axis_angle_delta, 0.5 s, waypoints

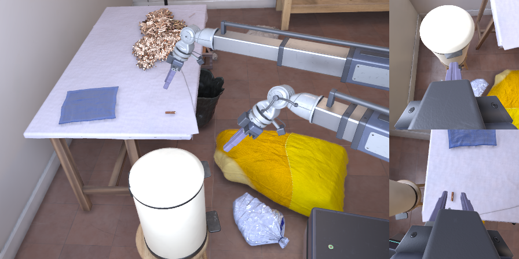R 936 -326 789, 46 9 -88, 19 -98 0, 33. L 623 13 811, 59 14 -79, 23 -97 0, 0. Camera 493 766 1568, 22 -71 -66, -97 -25 -5

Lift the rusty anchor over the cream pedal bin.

right position: -0.1 0.0 -12.7; rotation: 0.18 -0.98 0.00 1.1
left position: 0.0 0.0 -12.6; rotation: 0.22 -0.97 0.01 1.0; gripper: 0.0
